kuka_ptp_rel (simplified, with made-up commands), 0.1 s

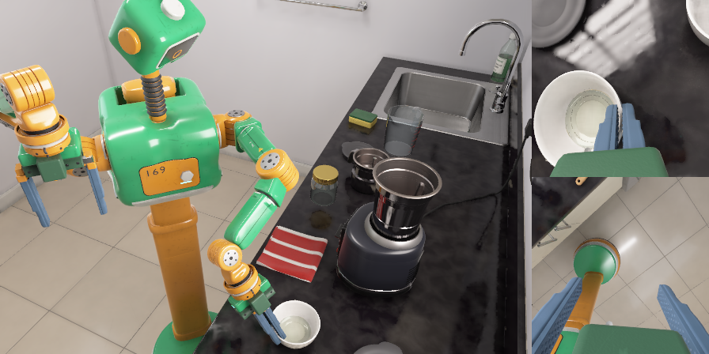R joints 156 20 -134 57 -34 115 -155, 337 -182 368, 0 0 -100, 0 -100 0, 80. L joints 98 11 -120 76 -105 76 -94, 484 136 47, 35 36 -86, 31 -92 -25, 4. Torso joints 860. Camera 939 -58 855, -74 27 -62, 34 94 0

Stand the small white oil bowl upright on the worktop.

R: PTP_REL {A1 -0.04, A2 -0.03, A3 0.00, A4 -0.07, A5 -0.01, A6 0.01, A7 -0.03}
L: PTP_REL {A1 -0.24, A2 -0.09, A3 -0.09, A4 -0.13, A5 -0.15, A6 -0.14, A7 0.11}
L: GRIP(0.4)
